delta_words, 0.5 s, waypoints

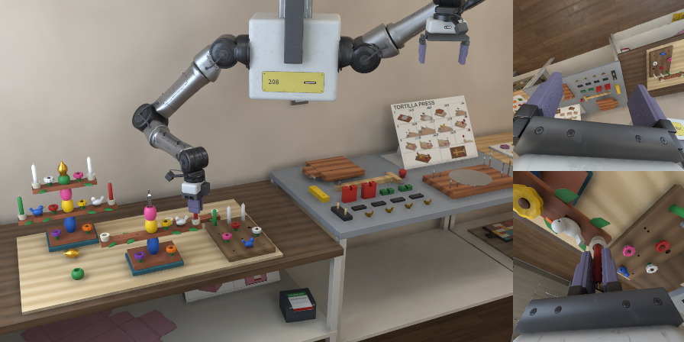R -202 851 1718, -1 100 -1, 30 1 95, 13. L 500 318 1548, 0 100 0, -99 0 11, 94. Base. Camera 1037, 0 39 92, 100 0 0

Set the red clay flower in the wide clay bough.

R right 1 up 5 tipaway 0 open 14 L right 0 B500500500
